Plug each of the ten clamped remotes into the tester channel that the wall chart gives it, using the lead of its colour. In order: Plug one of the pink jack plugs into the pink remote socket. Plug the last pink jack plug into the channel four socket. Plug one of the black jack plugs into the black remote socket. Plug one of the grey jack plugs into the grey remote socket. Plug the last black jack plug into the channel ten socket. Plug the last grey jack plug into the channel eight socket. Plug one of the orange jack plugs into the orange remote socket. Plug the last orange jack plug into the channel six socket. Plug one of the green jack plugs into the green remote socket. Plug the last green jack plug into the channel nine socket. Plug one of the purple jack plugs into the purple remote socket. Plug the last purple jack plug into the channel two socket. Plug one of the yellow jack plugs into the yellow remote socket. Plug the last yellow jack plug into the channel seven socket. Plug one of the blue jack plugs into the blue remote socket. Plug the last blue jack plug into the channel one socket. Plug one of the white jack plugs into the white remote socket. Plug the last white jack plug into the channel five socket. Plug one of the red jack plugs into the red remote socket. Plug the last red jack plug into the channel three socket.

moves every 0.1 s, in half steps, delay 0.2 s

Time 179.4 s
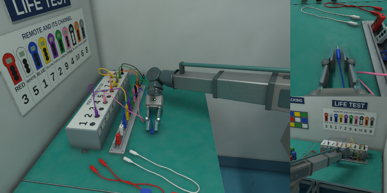C532 R504630396488557419401500514020e531594428

hold
hold
hold
R500498500
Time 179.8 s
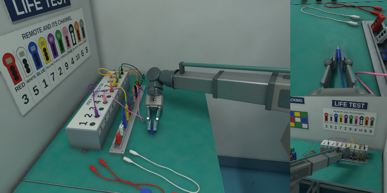C532 R504630396488557419401500514010e531594428

R500478500503500500500
R499454498509500498500
R498424497520500497500
R495402494534500494500
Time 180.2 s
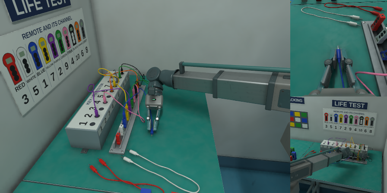C532 R504630396488558419401500514010e531593427

R490382490549498492500
R483366485562496492500
R471360479575488492500
R459360476582478495500
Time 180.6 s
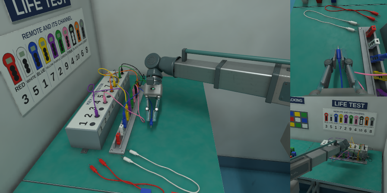C532 R504615395490570430401500514010e530574421

R438372472586468497500
R419386467588462500500
R402412462591458506500
R388436457591454510500
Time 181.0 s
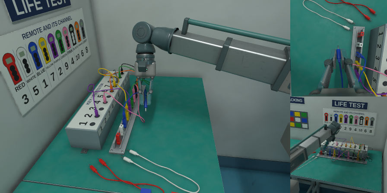C532 R498593392498594466400499504010e521543400

R378460458589450517500
R371478458586448522500
R364496462575446528500
R365514466562444528500
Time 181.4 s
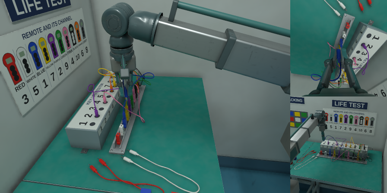C532 R480580385496599516402500478010e506530370

R389552477542446521500
R422586487521452514500
R459602496508464507500
R483598501500476503500
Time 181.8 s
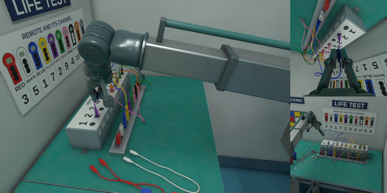C532 R459581379473584547414500449010e499538350

R497578502
R501558502
R501534502
hold
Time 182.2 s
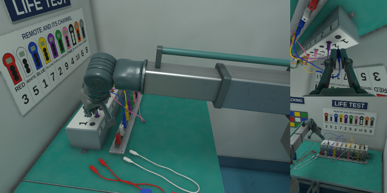C532 R453597379463582544424500435010e499553351

hold
hold
hold
hold
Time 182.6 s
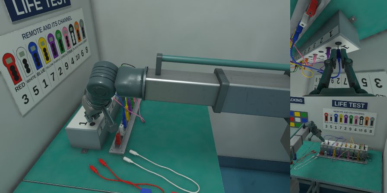C532 R453601379463582544424500435010e499556351

hold
hold
R500502500498498501500
R499502498498498504500
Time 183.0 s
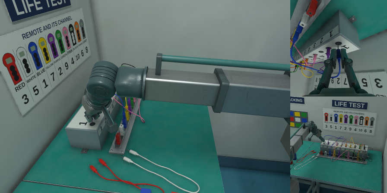C532 R453601379463582544424500435010e499556351

R500506497
R500508500
R500512500
R500514500
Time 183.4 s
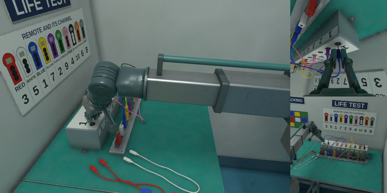C532 R453601379461582543424498435010e500557352

R500516500
R500516500
R500516500
R500518500
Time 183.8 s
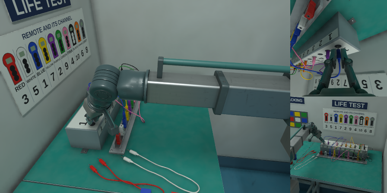C532 R453603379461581543424498435010e500558352

R500518500
R500520500
R500524500
R498524501
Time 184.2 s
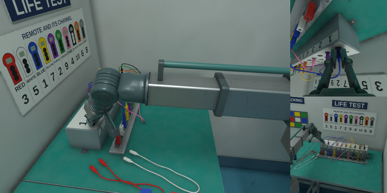C532 R453605379460581543425498434010e501560351

R500520500
hold
hold
R497510500
